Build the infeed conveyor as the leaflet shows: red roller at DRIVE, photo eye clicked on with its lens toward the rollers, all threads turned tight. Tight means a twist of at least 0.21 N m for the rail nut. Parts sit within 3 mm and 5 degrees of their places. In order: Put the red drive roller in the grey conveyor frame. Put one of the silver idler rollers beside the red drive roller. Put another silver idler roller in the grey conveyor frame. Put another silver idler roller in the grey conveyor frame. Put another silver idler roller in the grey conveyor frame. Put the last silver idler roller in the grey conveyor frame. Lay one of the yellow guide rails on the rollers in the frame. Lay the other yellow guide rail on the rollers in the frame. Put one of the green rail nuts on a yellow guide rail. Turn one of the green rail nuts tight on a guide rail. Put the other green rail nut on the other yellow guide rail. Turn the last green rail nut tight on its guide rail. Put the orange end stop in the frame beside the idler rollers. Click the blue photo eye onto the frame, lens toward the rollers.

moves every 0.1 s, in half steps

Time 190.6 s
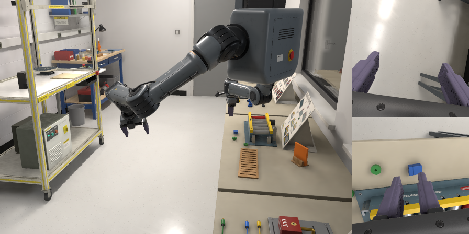C518 R586671771504599516501484599026e607612678 L451650642518585550598484492094e470581542

R525558408470528509500e495510466
R514534441482518506500e498506480
R505516472491508501500
R501504494
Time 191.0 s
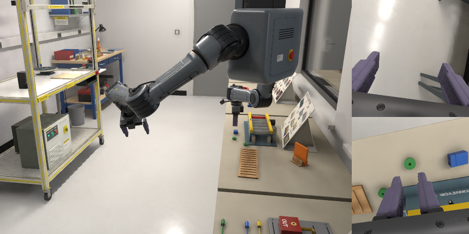C518 R590680756500600500516500599026e606614672 L451650642518585550598484492094e470581542

hold
hold
hold
R500518500500500500520
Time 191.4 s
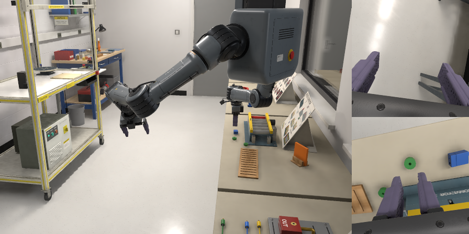C518 R590680756500600500516500599026e606614673 L451650642518585550598484492094e470581542

R501536502
R499536498
R497526500
R500514500
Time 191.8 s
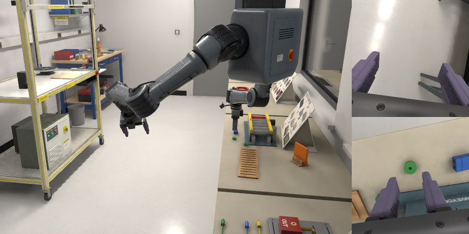C518 R590687756500600500516500599045e602613673 L451650642518585550598484493094e470581542

hold
R500500500
hold
hold
hold
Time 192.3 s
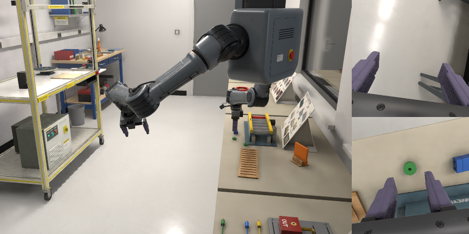C518 R590688756500600500516500599046e602613673 L451650642518585550598484492094e470581542

R500518500
R500536497
R500546497
R500548500
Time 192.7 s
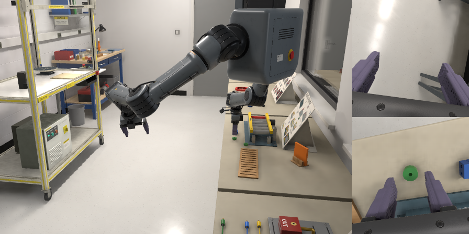C518 R590696756500600500517500599046e599612674 L451650642518585550598484492094e470581542

R500542500501500502500
R498532501
R500524500
R500518500
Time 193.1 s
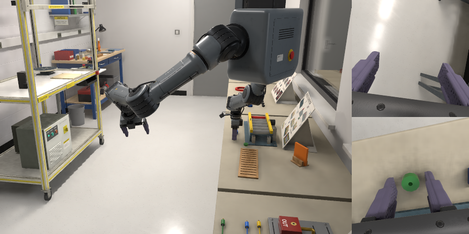C518 R590702756499600500516500599046e597611676 L451650642518585550598484492094e470581542

R500510500500500500500
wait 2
R500500500500500500460
R500500500500500500460
R500500500500500500460
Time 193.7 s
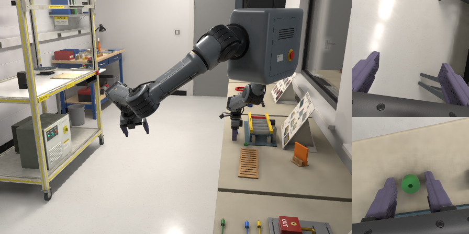C518 R590704756499600500516500599046e597611677 L451650642518585550598484492094e470581542

hold
R500500500500500500460
R500500500500500500471
hold
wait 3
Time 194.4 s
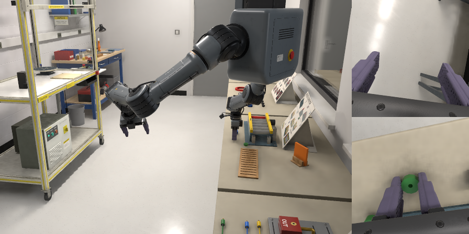C518 R590704756499600500516500599027e597611677 L451650642518585550598484492094e470581542

R503480500
R506458501500498500500
R510448503500488500500
R516444508499476498500
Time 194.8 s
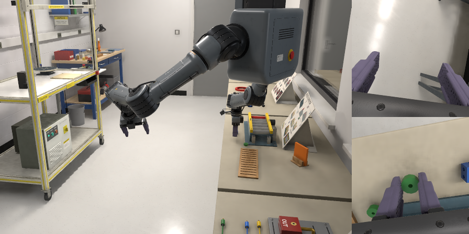C518 R591698756499600500515500599027e599612674 L451650642518585550598484492094e470581542

R522442514499468498500
R527442513498464501500
R529444513498464501500
R531448515500464500500
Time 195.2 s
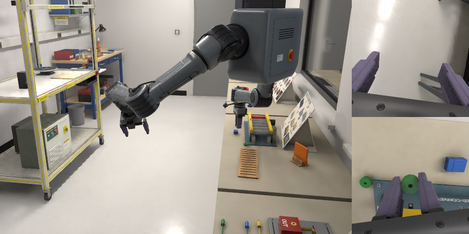C518 R597683759500600500486500599027e608614673 L451650642518585550598484492094e470581542

R536454519500464500500
R540462521500464500500
R546470523500464500500
R548478525500464500500
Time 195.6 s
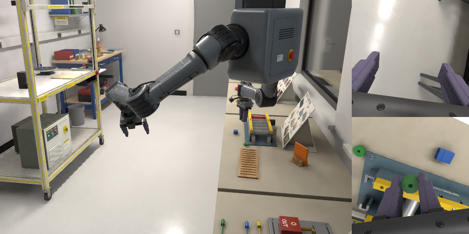C518 R605675764500600500460500591027e614614675 L451650642518585550598484492094e470581542

R554488527500464500500
R557494528500464500500
R559496531500464500500
R559500531500464500500
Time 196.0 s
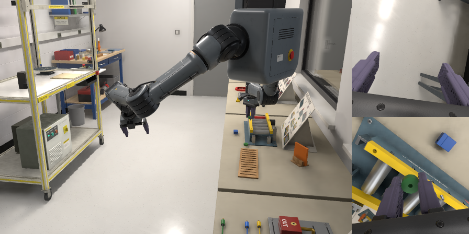C518 R617673770500600500436500577027e617612680 L451650642518585550598484492094e470581542

R561500530500464500500
R560500528500464500500
R561500530500464500500
R562500532502464499500
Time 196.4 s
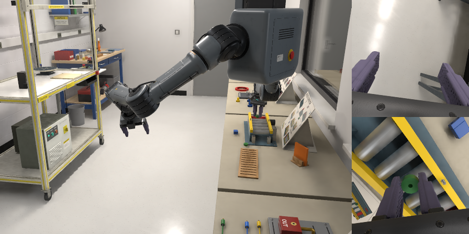C518 R631673777500600499417500556027e621609688 L451650642518585550598484492094e470581542

R561498530502464499500
R558498530500464500500
R558500530500464500500
R557502528500466500500
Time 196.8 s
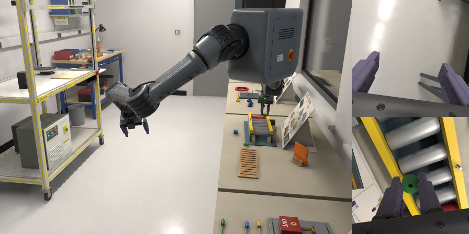C518 R644673783500600499405500531027e628603696 L451650642518585550598484492094e470581542

R544510520500474500500
R528516515503482500500
R513520508
R507520503500498500500
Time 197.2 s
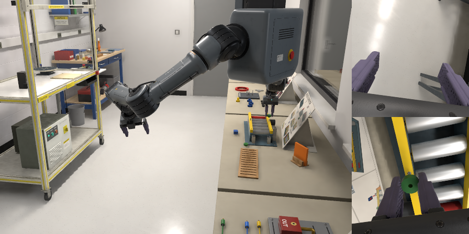C518 R651676787500600500401500517027e632599701 L451650642518585550598484492094e470581542

R503512500
hold
hold
hold
R500502500
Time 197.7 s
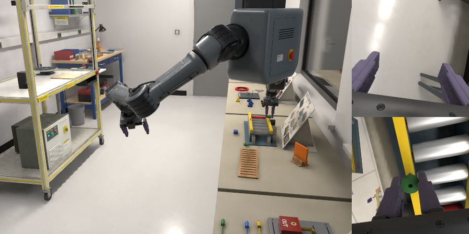C518 R651678787500600500401500516027e633598702 L451650642518585550598484492094e470581542

hold
R500504500
R500508500
R500510500
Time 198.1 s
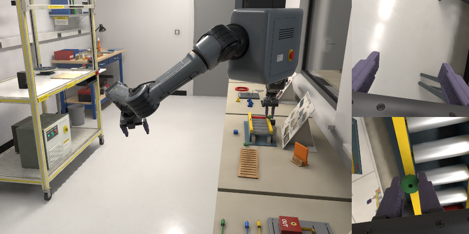C518 R651679787500600500401500517027e633598702 L451650642518585550598484492094e470581542

R500510500
R500500500
hold
hold
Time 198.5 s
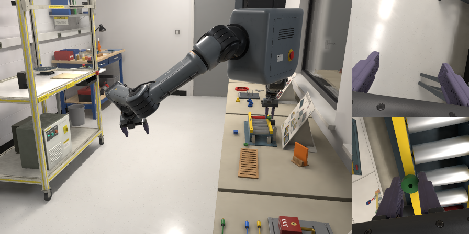C518 R651679787500600500401500517027e633598702 L451650642518585550598484492094e470582542

hold
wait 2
R500498500
R500494500
R500490500
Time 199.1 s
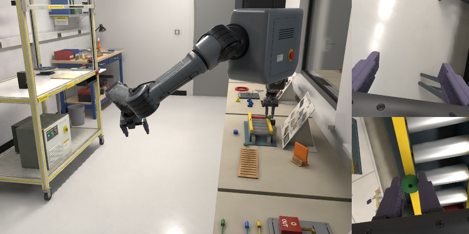C518 R651678787500600500401500517027e633598702 L451650642518585550598484492094e470581542

hold
hold
hold
hold
R499500498497498500500
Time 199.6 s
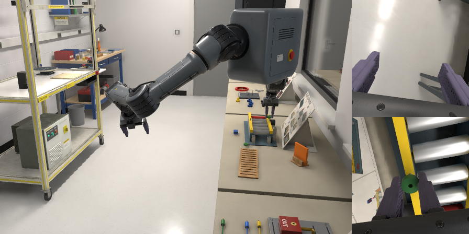C518 R651678787500600500401500516027e633598702 L451650642518585550598484492094e470581542

R500504497
R500508500
R500510500
R500510500
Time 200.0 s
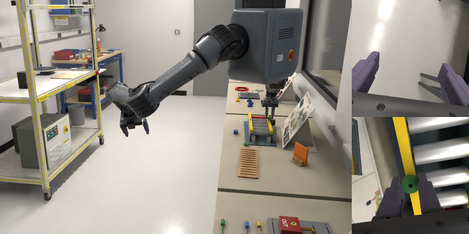C518 R651680786500600499401500516027e633597703 L451650642518585550598484492094e470581542

R500510500
R500510500
R500510500
R500508500
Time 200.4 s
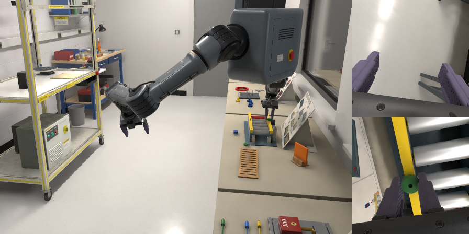C518 R651682787500600499401500516027e633596704 L451650642518585550598484492094e470581542

R500506500
R500500500
hold
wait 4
R500500500500542500500
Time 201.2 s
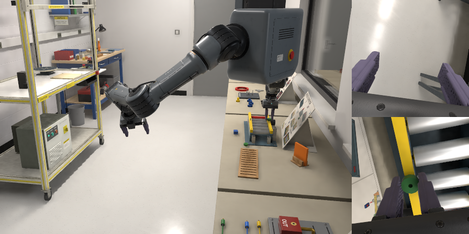C518 R651682787500600499401500516027e633596704 L451650642518585550598484492094e470581542

R500500500502584499500
R500500500502596499500
R502500499500598500500
R502500499499598498500
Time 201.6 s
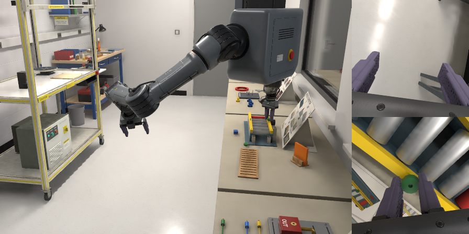C518 R651682787500600499441501580027e629596705 L451650642518585550598484493094e470581542

R502500499499598498500
R502500499499596498500
R502500499499596498500
R503500498499596498500
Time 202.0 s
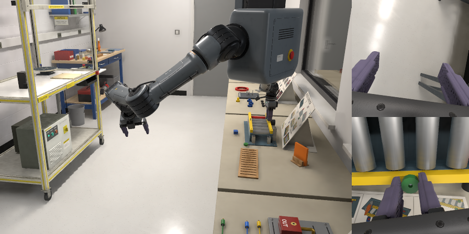C518 R651682787500600499510501599027e625591711 L451650643518585550598484492094e470581542

R503500498499596498500
R503500498499596498500
R502500496499596498500
R502500496499596498500
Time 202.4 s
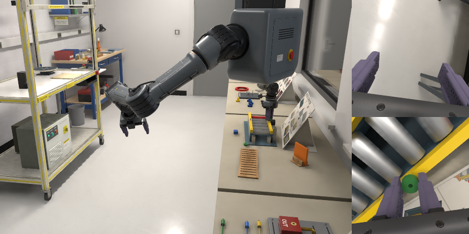C518 R651682787500600499575501567027e625584716 L451650643518585550598484492094e470582542

R502500496499598498500
R502500496499598498500e506488508
R502500496499590498510e501496502
R502500496499554498500
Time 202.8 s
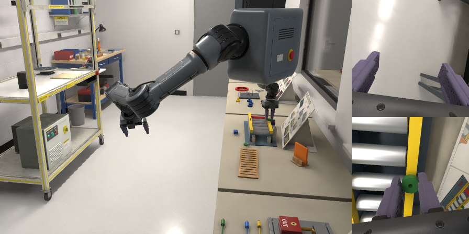C518 R651682787499600500600501505027e627581719 L451650643518585550598484492094e470581542

R501500494499518498500
hold
R500500497
hold
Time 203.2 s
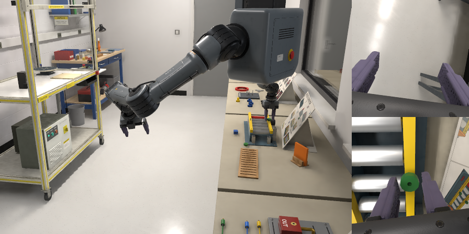C518 R651682786500600499600500501037e627581719 L451650642518585550598484492094e470581542

R500500503500492500500
R500500500498454501500
R500500500498414501500
R500500500500396500500e486536478
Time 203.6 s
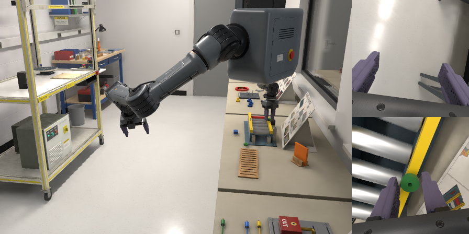C518 R652682787500600499590500544037e626582718 L451650642518585550598484492094e470581542

R499502498500392500500
R499502498501392502500
R501500502501392502500
R500500500498392501500
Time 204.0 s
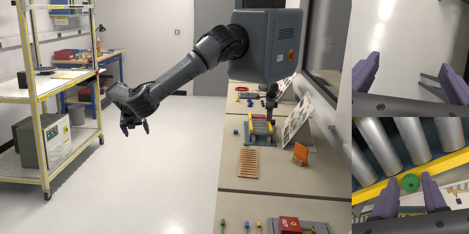C518 R651682787500600499529501596037e625590711 L451650642518585550598484492094e470582542

R500500500498394501500
R500500500500394503500
R500502500500392503500
R500500500501392502500
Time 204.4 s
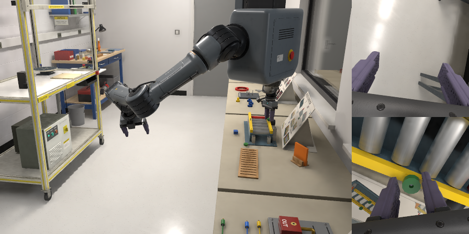C518 R651682786501600498449502586037e628595706 L451650642518585550598484492094e470582542

R501498502501394502500
R502500499500394503500
R501500502500394503500
R500500500500394503500e532488504
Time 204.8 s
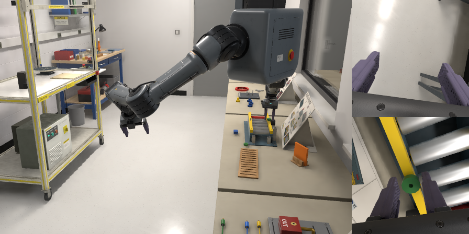C518 R651682787500600499402501521037e633596704 L451650642518585550598484492094e470582542

R500500500501394502500
R500500500501394502500
R500500500500394503500
R500500500500392503500
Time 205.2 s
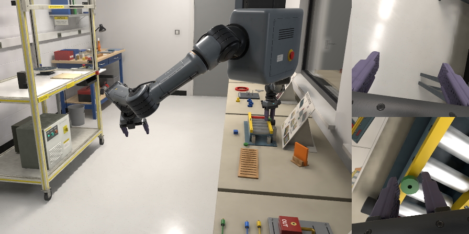C518 R651682786500600499418500443037e640592706 L451650642518585550598484492094e470582542

R501498502500394503500
R498500501498394501500
R498498501500392500500
R500500500500394503500
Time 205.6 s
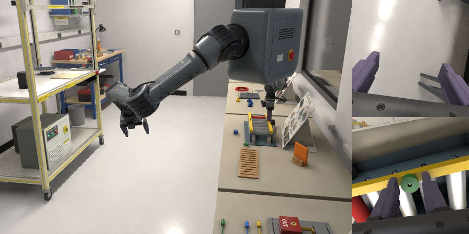C518 R651682787501600499486499401037e643585712 L451650642518585550598484492094e470582542

R502500499500394503500
R501498502501392502500
R500500500500392500500e497488510
R500500500498394501500e498498501
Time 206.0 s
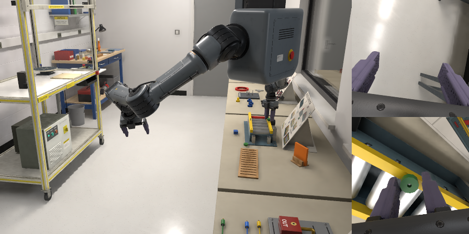C518 R651682787500600499563499422037e642580716 L451650642518585550598484492094e470582542

R500500500498400501500
R499502498500438500500
R500500500500478500500
R500500500500496500500
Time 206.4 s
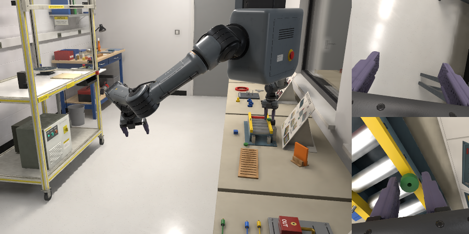C518 R651682786500600498587499451037e642579716 L451650642518585550598484492094e470582542

R501498502500500500463
R500500500
hold
hold
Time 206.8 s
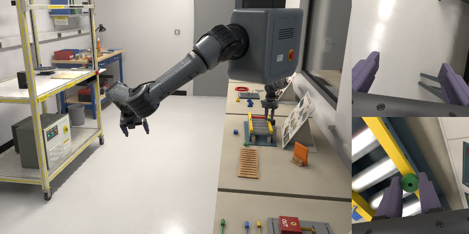C518 R651682787500600499587499451027e642579716 L451650642518585550598484492094e470582542

hold
hold
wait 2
R502500499500546500500
R502500499502592499500
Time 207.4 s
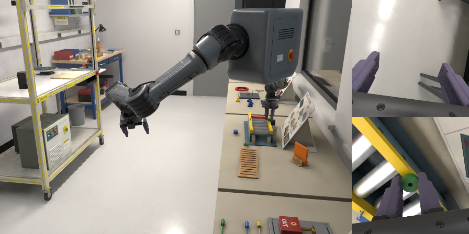C518 R651682787500600499573499432027e642580716 L451650642518585550598484492094e470582542

R502500499500608497500e504524482
R502500499499608498500
R502500499500608500500
R502500499500608497500e495530476
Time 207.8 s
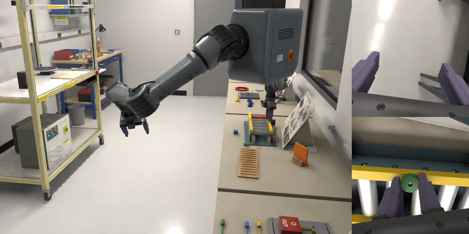C518 R651682787500600499500499400027e643584712 L451650642518585550598484492094e470582542

R503500498499608498500
R503500498499608498500
R503500498499608498500
R502500496499608498500
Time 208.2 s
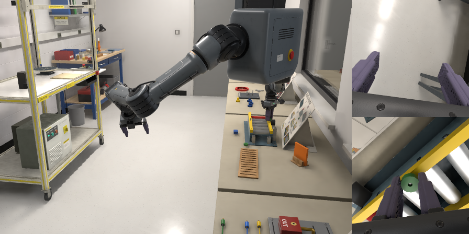C518 R651682787500600499427499432027e640591708 L451650643518585550598484492094e470581542

R502500496499608498500
R502500496499608498500
R502502496499608498500
R501502494499608498500
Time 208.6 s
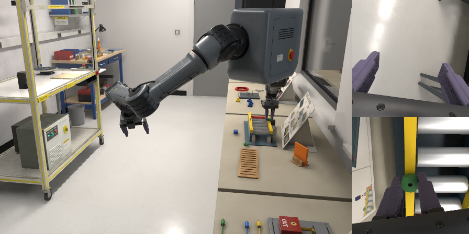C518 R651682787499600500400500507027e635595705 L451650643518585550598484492094e470581542

R501502494499608498500
R499502496499608498500
R499502496498608497500
R499502496499608498500
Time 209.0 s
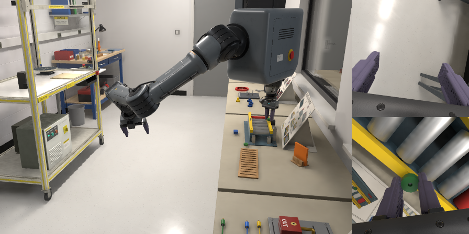C518 R652682787500600500438500578027e629596705 L451650643518585550598484492094e470581542

R499502496499608498500
R499502496497606500500
R499502496497608500500
R498502497499608498500
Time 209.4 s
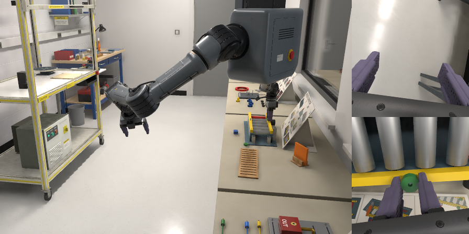C518 R652682787500600499505501600027e625591711 L451650643518585550598484492094e470581542

R499502498499606498500
R499502498499608498500
R499502498500608500500
R499502498500606500500
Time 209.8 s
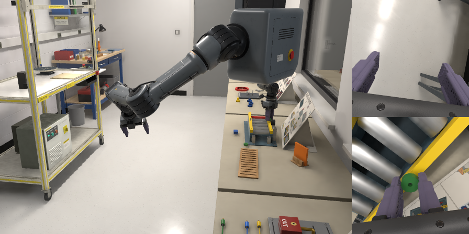C518 R651682787500600499583501556027e626583717 L451650643518585550598484492094e470581542

R499502498499606498500e507486510
R499502498499600498510e499504498
R500502500502562499500
R500502500502522499500
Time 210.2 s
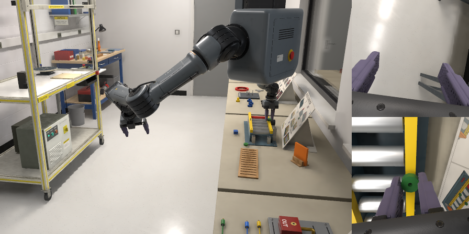C518 R651682787500600499600500501028e626582718 L451650642518585550598484492094e470582542

hold
hold
hold
R500500500500492500500
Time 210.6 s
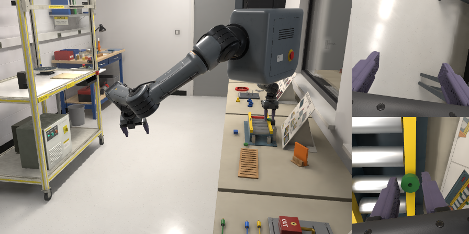C518 R651682787500600499600500502037e626582718 L451650642518585550598484492094e470582542

R500500500500454500500
R500500500500414500500
R500500500498396501500
R500500500498392501500e498536470
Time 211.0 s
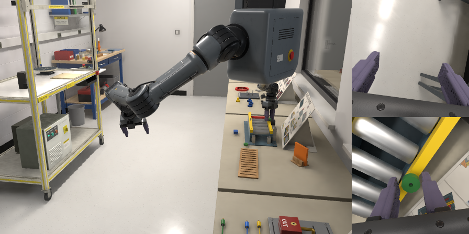C518 R651682787500600499579501561037e625585716 L451650642518585550598484493094e470582542

R501500502501392502500
R499502498501392502500
R500500500500392503500
R501500502500394503500
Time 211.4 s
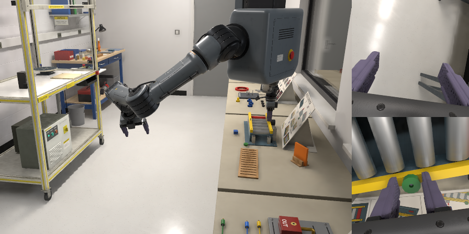C518 R651682787500600499508501600037e626593709 L451650642518585550598484492094e470581542

R503500500501394502500
R499500498501392502500
R499500498498392501500
R501500502498394501500
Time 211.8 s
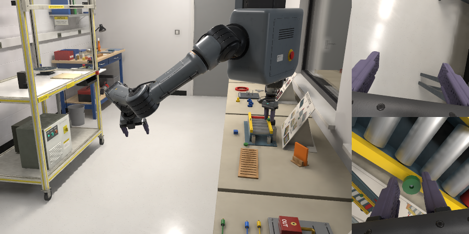C518 R651682786501600498432502574037e631596705 L451650642518585550598484492094e470581542

R502498503501394502500
R500500500500394503500
R499500498500394503500
R501500502500394503500
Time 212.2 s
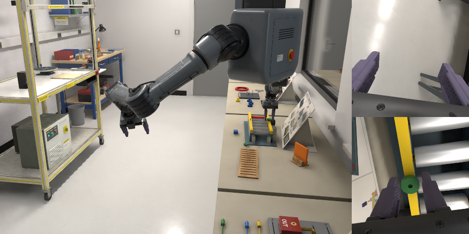C518 R651682787501600499400501501037e636595705 L451650642518585550598484492094e470581542

R500500500500394503500
R500498500500392503500
R500500500500392503500
R500500500500394503500
